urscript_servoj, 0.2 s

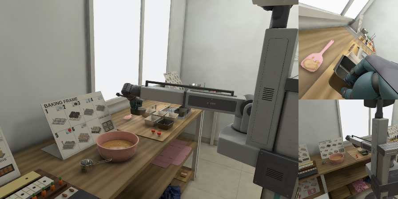R joints -24 91 249 -45 -95 94, 773 170 109, 5 -14 -99, 30 -94 15, 0, tips 15 41 122, 24 54 121, 7 53 123, -8 29 71, -16 30 61. Torso joints 596. Base. Camera -259 1168 570, 65 -72 -25, -74 -68 4
servoj([-0.4188, 1.5915, 0.249, -0.7886, -1.6601, 1.6402])
rq_move(255)
set_thumb([0.015, 0.041, 0.122])
set_index([0.024, 0.054, 0.121])
set_middle([0.007, 0.053, 0.123])
set_ring([-0.008, 0.029, 0.071])
set_little([-0.016, 0.030, 0.061])
set_torso([0.596])
set_base([0.000, 0.000, 0.0000])

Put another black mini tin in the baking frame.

servoj([-0.3654, 1.6114, 0.231, -0.8153, -1.6369, 1.5869])
set_thumb([0.017, 0.057, 0.114])
set_index([0.022, 0.048, 0.119])
set_middle([0.006, 0.044, 0.119])
set_ring([-0.008, 0.028, 0.067])
set_little([-0.016, 0.030, 0.060])
set_base([0.000, 0.000, 0.0002])
